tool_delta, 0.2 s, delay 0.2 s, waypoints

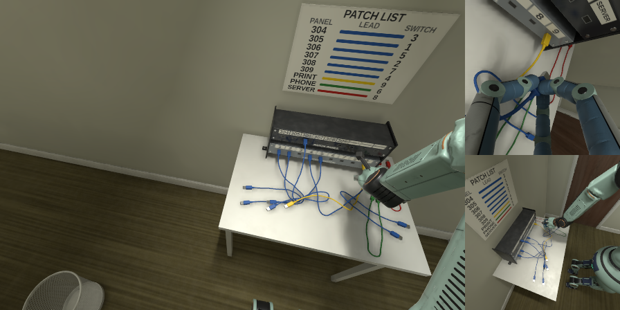R 490 607 376, 47 70 54, 88 -36 -30, 4, tips 0 -14 146, 2 1 141, -12 8 146. Base. Camera 758, 0 78 62, 100 0 0

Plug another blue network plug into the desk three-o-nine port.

R558441473530518467496t500516491i491496494m517484487 B500500500
